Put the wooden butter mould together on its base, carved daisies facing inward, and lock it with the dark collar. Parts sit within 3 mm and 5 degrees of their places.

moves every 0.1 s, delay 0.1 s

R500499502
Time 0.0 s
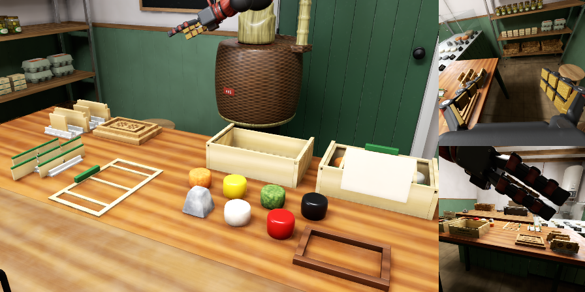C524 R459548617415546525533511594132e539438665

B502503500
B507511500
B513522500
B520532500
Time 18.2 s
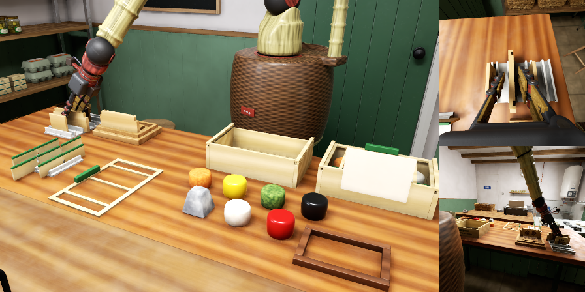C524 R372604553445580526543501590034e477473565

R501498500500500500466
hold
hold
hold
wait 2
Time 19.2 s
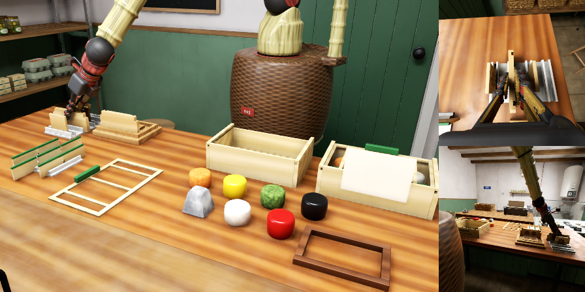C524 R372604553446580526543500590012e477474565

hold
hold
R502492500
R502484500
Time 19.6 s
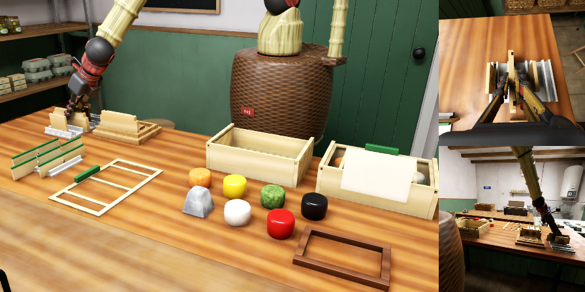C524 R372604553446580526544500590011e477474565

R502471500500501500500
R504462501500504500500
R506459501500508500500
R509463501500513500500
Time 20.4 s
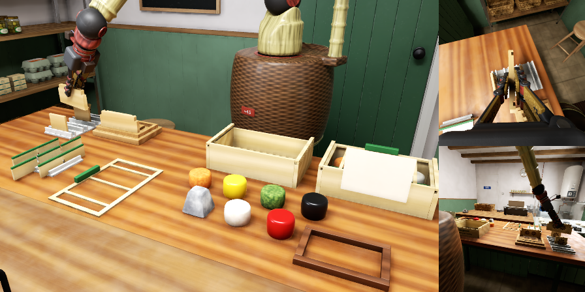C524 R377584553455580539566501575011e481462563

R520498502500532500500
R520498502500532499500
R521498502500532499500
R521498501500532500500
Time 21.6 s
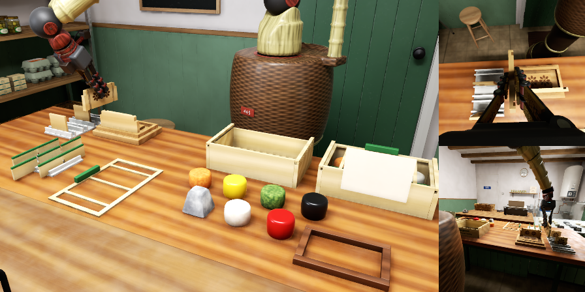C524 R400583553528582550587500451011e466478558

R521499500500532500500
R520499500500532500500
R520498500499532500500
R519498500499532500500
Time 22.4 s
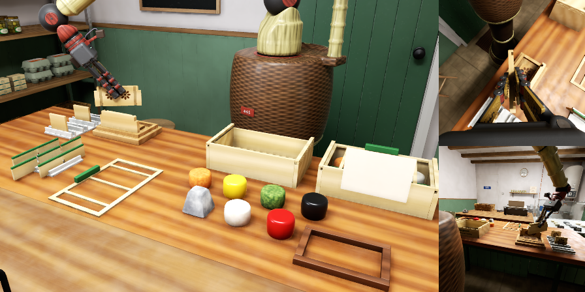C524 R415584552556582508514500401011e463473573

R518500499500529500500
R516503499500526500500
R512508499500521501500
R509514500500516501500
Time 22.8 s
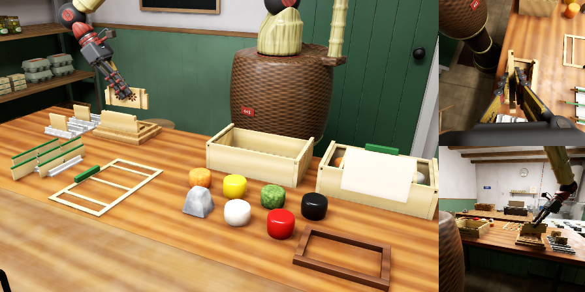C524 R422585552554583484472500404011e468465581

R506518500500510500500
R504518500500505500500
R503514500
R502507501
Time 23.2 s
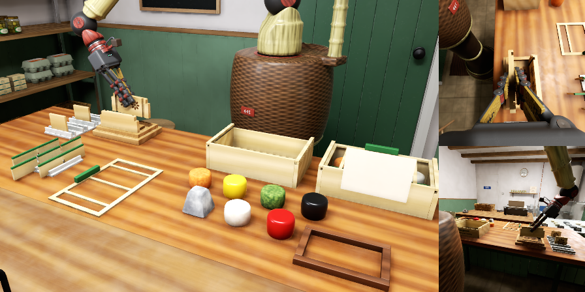C524 R424592552550583475457499410011e468467584

R501502501
hold
hold
R502498500
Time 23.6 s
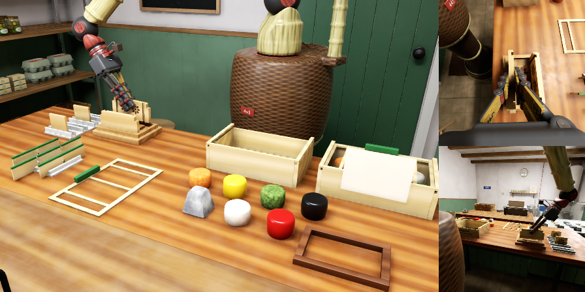C524 R424595552550583475457499410011e467468584

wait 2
R503500500501500500500
R504503501
R504504500
R502503500
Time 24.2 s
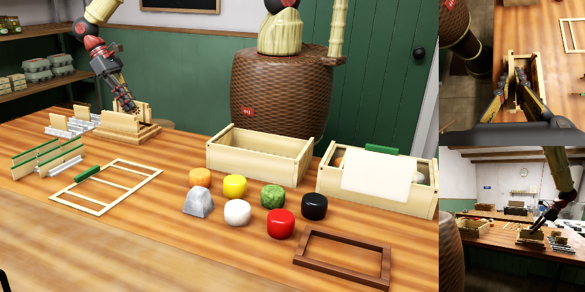C524 R425596552550583476457500410011e467468584

R501502500
R502502500
R503500500
R504499501
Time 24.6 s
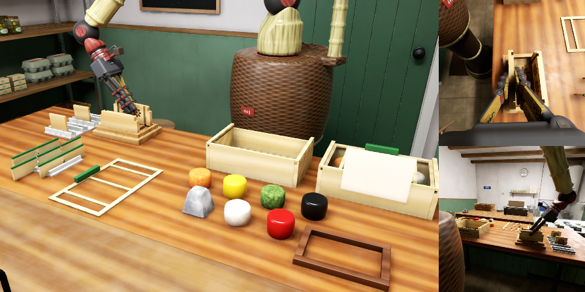C524 R425598552550583476457500410011e467469583

R504498501
R504499501
R502500501500500499500
R501502501499500498500
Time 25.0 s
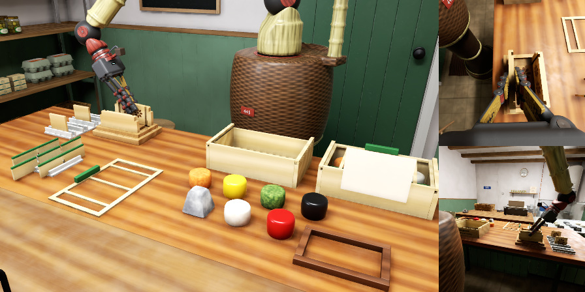C524 R426598552550583476457500410011e467469584

R501504501499500498500
R501504500499500498500
R500503500499500498500
R500502500499500498500
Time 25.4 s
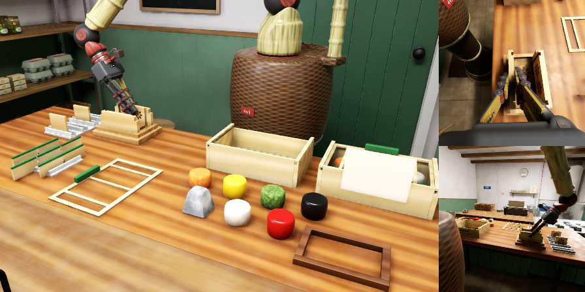C524 R425600553552581475456500410011e465472584

R500501500
R502500500
R502499500
hold
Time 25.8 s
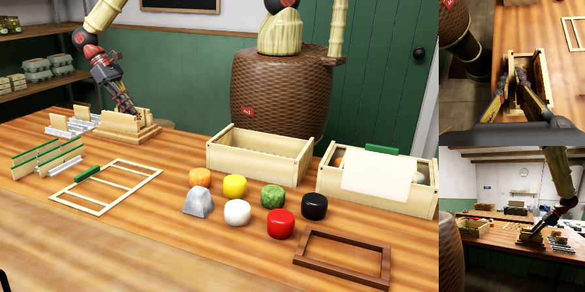C524 R425601553554580474456500410011e464474584

hold
R501499500500500500519
hold
hold
hold
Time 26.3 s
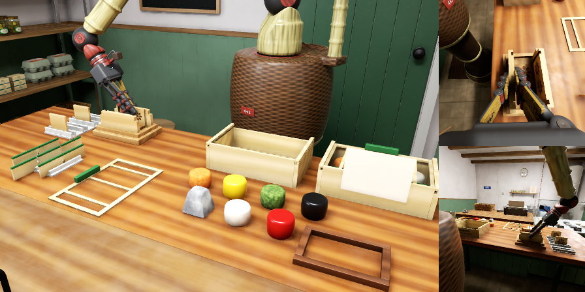C524 R425601553554580474456500410012e464474584

hold
hold
hold
R502498500
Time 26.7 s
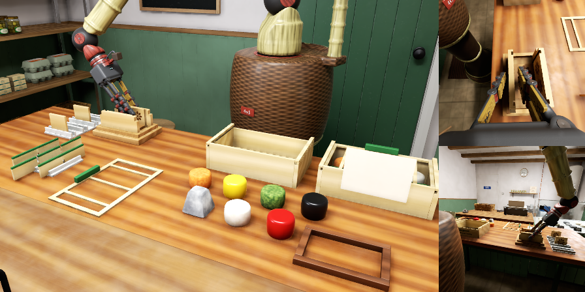C524 R425601553554580474456500410030e464474584

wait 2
R502493500
R501485500
R499475501501500501500
R497469501502500503500
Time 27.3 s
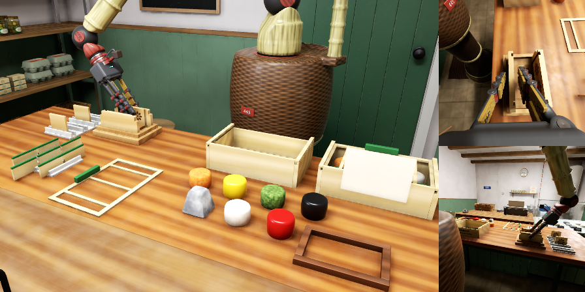C524 R425599552554580474456500410030e465473584

R492471502503500506500
R487479504504500508500
R481489505505500511500
R476496506507500514500
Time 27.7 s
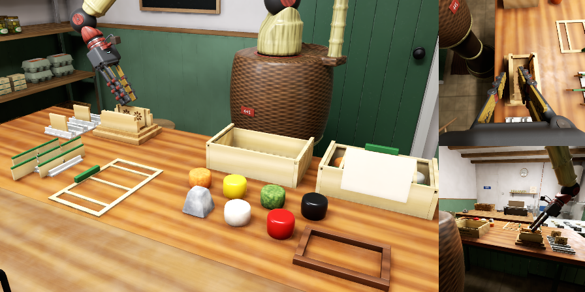C524 R421588554547585477456500410030e469464584

R473499507508500517500
R472499507509500518500
R472498507509500518500
R471498508509500518500
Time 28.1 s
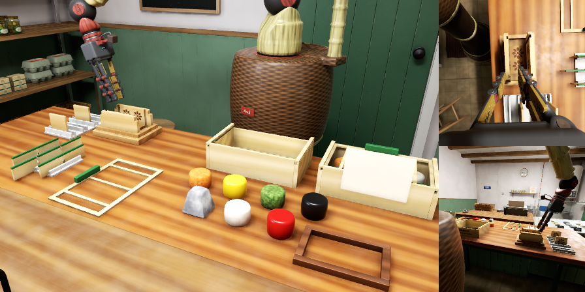C524 R410588556527595487456500410030e473458583

R470498508509500519500
R470499508509500519500
R472499508509500518500
R471499508509500518500
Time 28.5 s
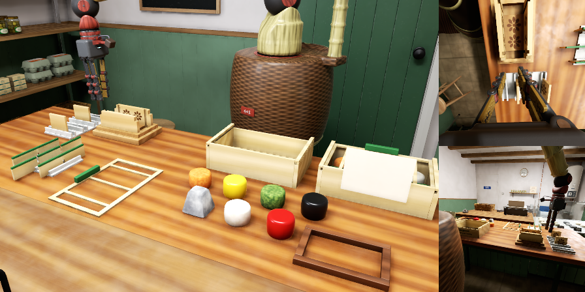C524 R397588559502600499456500410030e477455581

R471498508509500519500
R474499507509500518500
R477497506507500515500
R481498505506500512500
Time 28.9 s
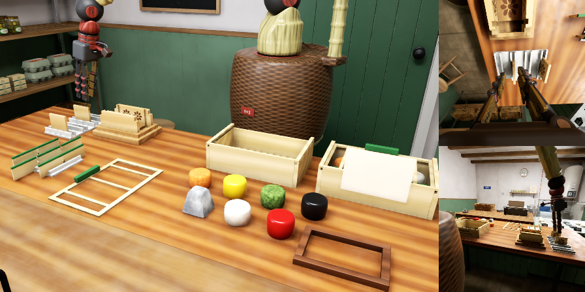C524 R384588563477597511456500410030e480456578

R487500504504499509500
R493503502503499507500
R497504501
R501505500
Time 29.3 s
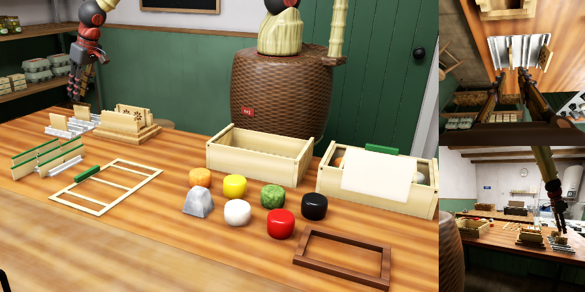C524 R378588564464592517456499410030e480459577

hold
hold
hold
hold
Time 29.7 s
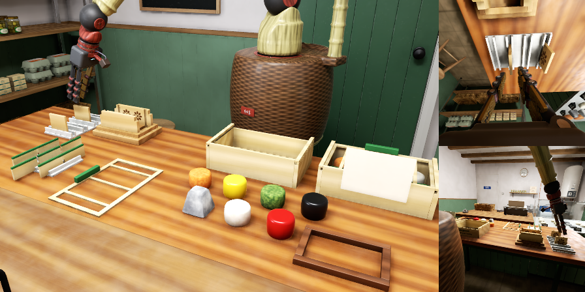C524 R377590564463591517456499410030e480460577

R502501501
R503505501501500500500
R503512501
R502517500
R502520500
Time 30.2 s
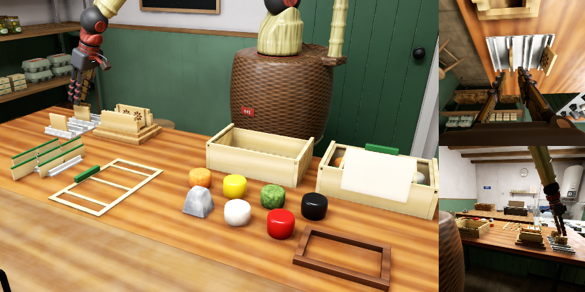C524 R378593564463591518456500410030e479462576

R502519500
R501513500500500501500
R501507500
hold
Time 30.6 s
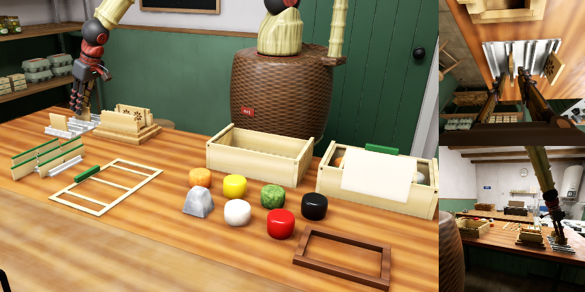C524 R378601564463591518456500410030e477467575

hold
hold
hold
R502499501500500500470
hold
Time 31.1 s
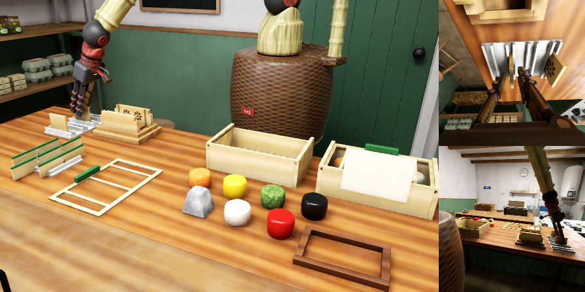C524 R378602564463591518456500410030e477468575

R502498500
hold
hold
hold
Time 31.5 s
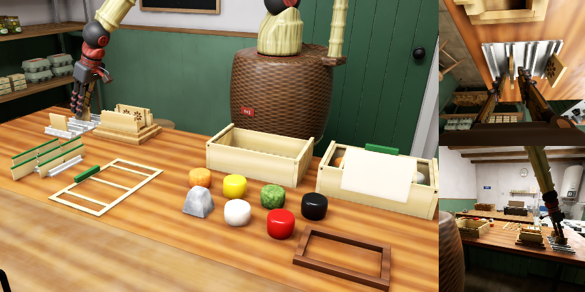C524 R378603564463591518456500410028e477468575

hold
hold
hold
hold
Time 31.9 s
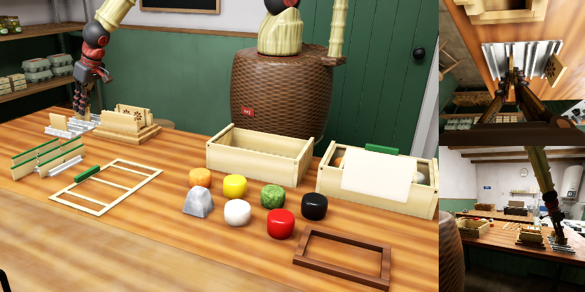C524 R378603564463591518456500410007e477468575

hold
hold
hold
hold
R501493500
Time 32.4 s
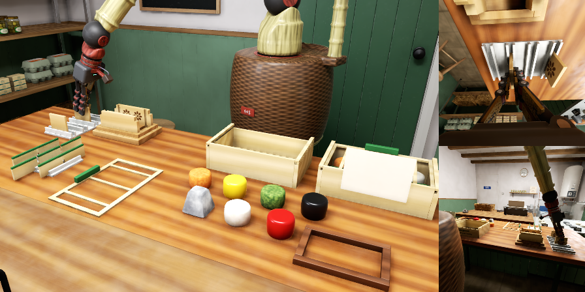C524 R378603564463591518456500410007e477468575

R501486500
R502474500
R503465500500502500500
R504456499500505500500
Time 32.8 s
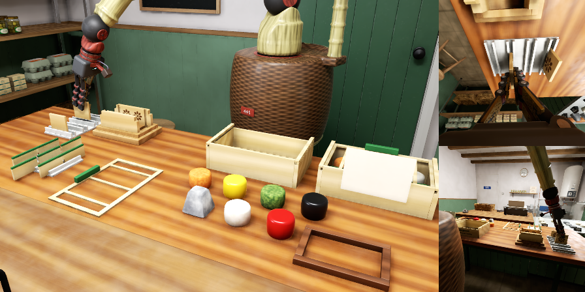C524 R378596564463591518456500410007e479464576

R506455498501507500500
R507461496501510500500
R509471495501513499500
R511483495502516499500
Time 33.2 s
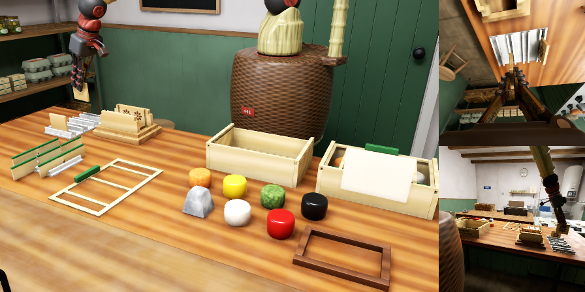C524 R380579563465591523446500416007e484455576

R512491495502518500500
R513497495502519500500
R514497494502519500500
R514498495502519499500
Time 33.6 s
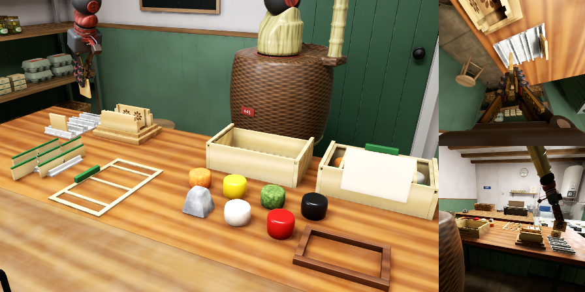C524 R385577561473590533426503433007e485455572

R514498494502519499500
R514498494501519499500
R514498494501519499500
R514498495501518499500
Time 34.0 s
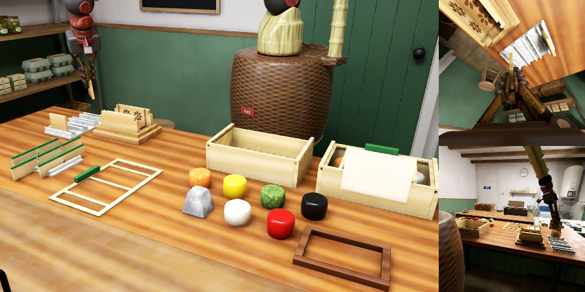C524 R390576559485590541410505456007e482458568

R514498495501518499500
R513498494501519499500
R514499494501519499500
R514498494501519499500
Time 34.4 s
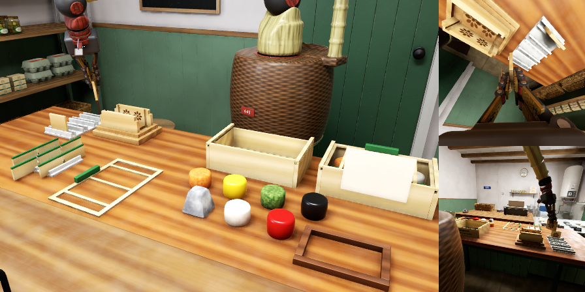C524 R395576556498589545402507482007e480461565

R514498495501519498500
R514498494501519498500
R513498494501518499500
R514498494500518499500
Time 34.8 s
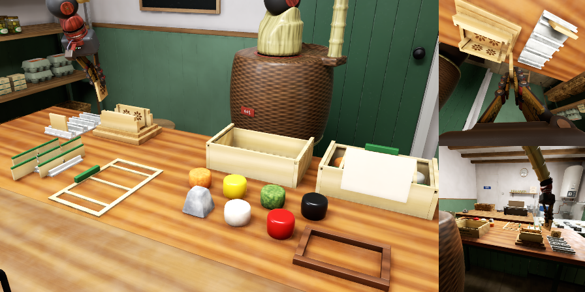C524 R400576554512589544401509510007e476465563

R514498494500518499500
R513498495500518498500
R512498495500516498500
R509498496500512499500
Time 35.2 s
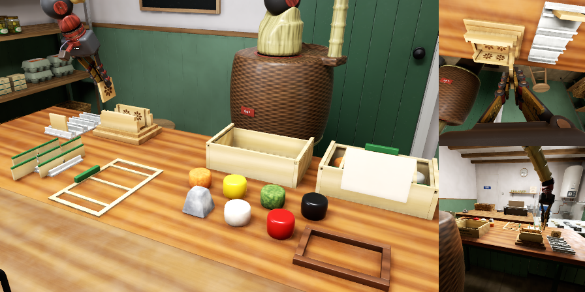C524 R405576551525588540407511535007e474467563

R507499497500509499500
R506502498500506500500
R505506499500504500500
R503506500
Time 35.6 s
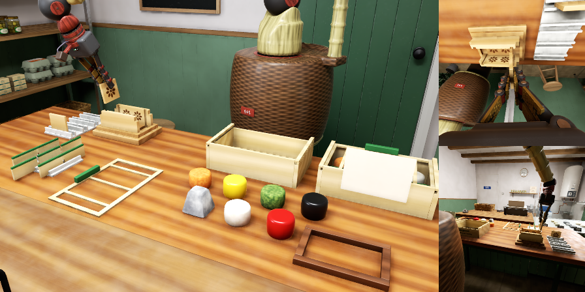C524 R408578550531588536412512546007e472468563

R502505500
R501502500
hold
hold
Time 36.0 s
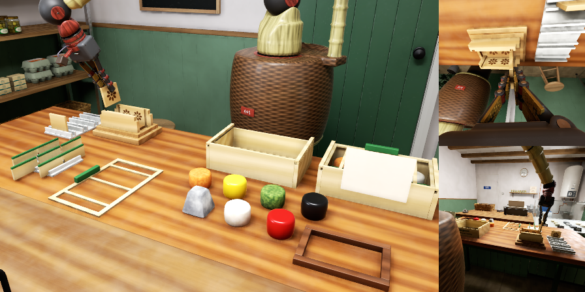C524 R408580550531588536412512547007e472470563

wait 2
R502501499
R502503499
R502504499
R501502500
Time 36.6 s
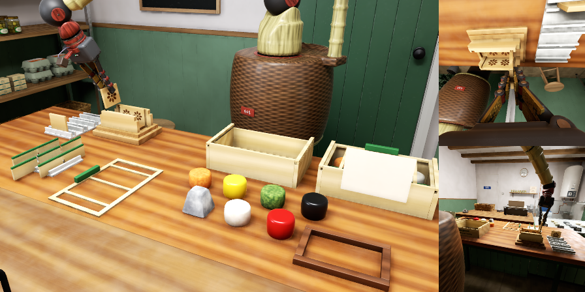C524 R408581550531588536412512547007e471471563

R502502500
R502501500
R502500501
R500499501500501500500
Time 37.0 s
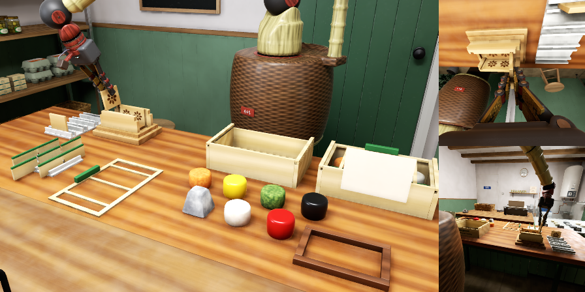C524 R408583549531588536412512547007e471472563

Re499522500
R500499500500501500500
R501499500500500500500
R501500499500499500500
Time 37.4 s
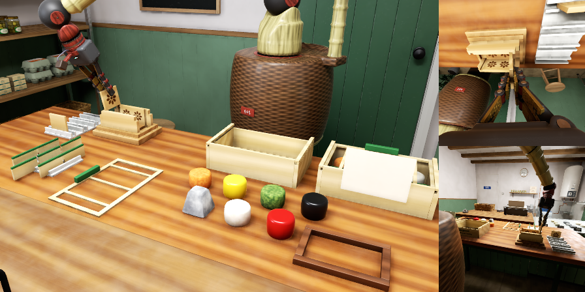C524 R407583550532588536413512548007e471473563

R502500499499498501500
R502499500498498502500
R502498501498498501500
R502499502499498500500
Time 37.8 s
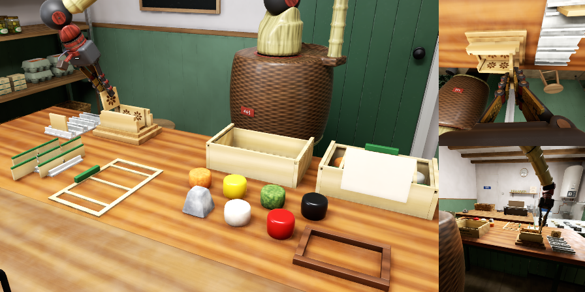C524 R407584549530589535412512545007e472472563

R501498500500497500500
R501499500500497502500
R503500500500499505500
R506501500500501507500
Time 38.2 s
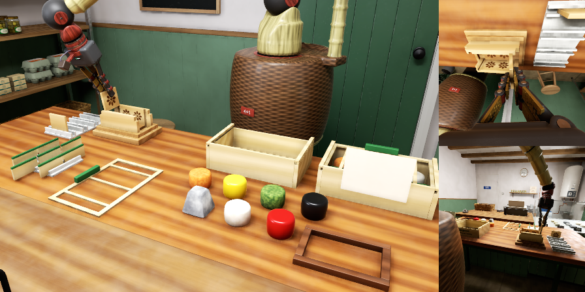C524 R407584550528589536410511542007e472472563

R508502500501501508500
R507503500501501508500
Re510510501
Re505514500
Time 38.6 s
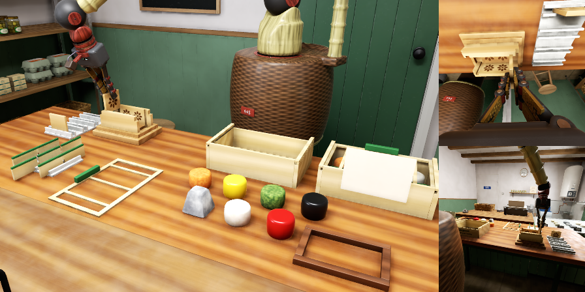C524 R409586550518591536410500543007e477467563

R502499500
R502499500500500500500
hold
R502498500
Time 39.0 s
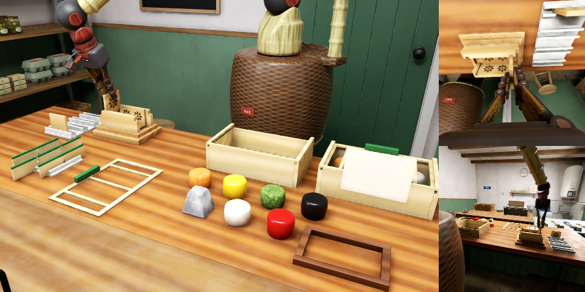C524 R409586549518591536410500543007e479469564

R502502500
R501507500
R501512501
R501515500
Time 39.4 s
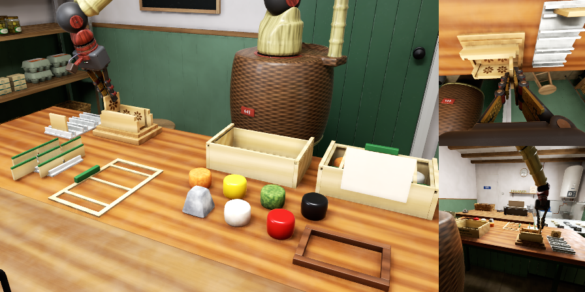C524 R409589549518591536410500543007e478470564

R501515500
R502515500
R502513501
R502511500
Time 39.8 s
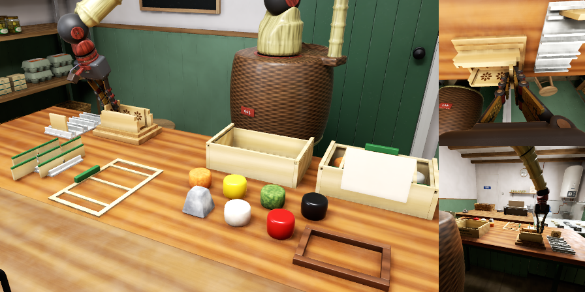C524 R409596549518591536410500544007e477474563

R501507500
R501504500
hold
R502499500
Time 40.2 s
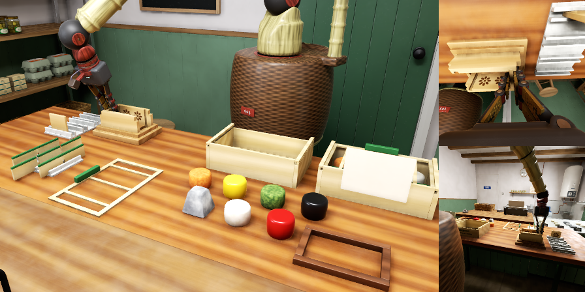C524 R409599549518591536410500544007e476477562

hold
hold
R502500500500500500523
hold
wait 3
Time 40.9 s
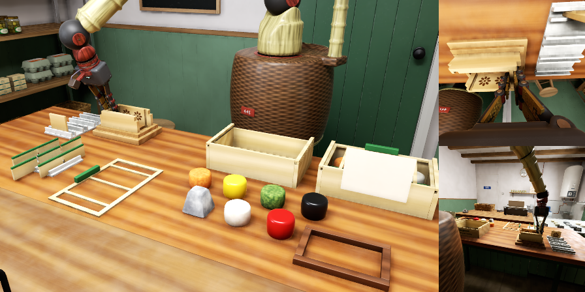C524 R409599549518591536410500544008e476477562

Re501507499
R502497501
hold
hold
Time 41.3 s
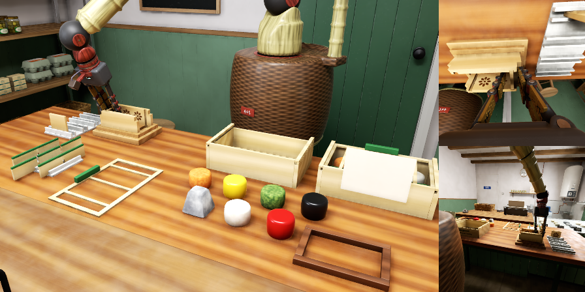C524 R409600550518591536410500544030e476478562

hold
R501492500
R501486500
R500476500
R500472500500498500500
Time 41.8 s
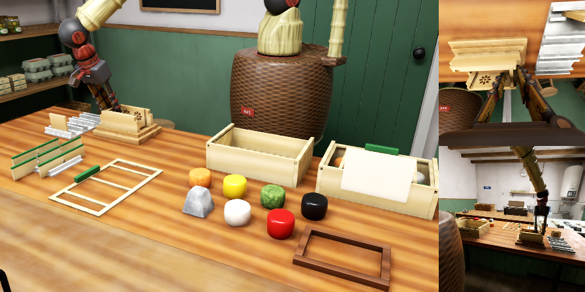C524 R409597549518591536410500543030e476476563

R497475499500496500500
R495485499501493500500
R491493498501489500500
R488497497500486500500
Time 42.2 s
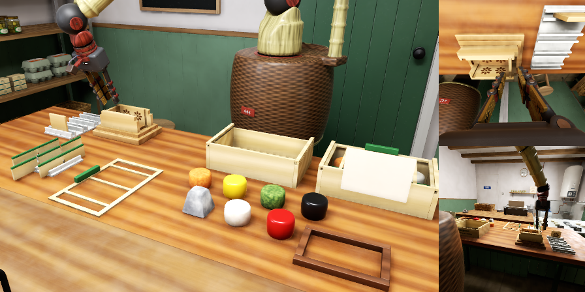C524 R408588549515591537408500538030e478471563

R486498497500483500500
R485498498500482500500
R484498497500481500500
R483498497500480500500
